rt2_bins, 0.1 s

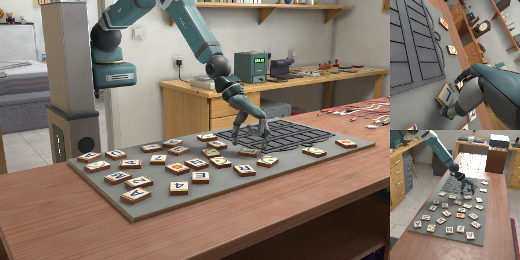R 193 -667 47, -21 -12 -97, 49 -87 0, 47, tips 15 4 124, 16 89 125, 6 43 74. Base. Camera -551 -1449 384, 56 79 -27, 82 -58 -1

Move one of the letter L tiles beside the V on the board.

0 129 128 122 128 128 128 130 128 128 128 128 128 128 128 128 128 128 128 128
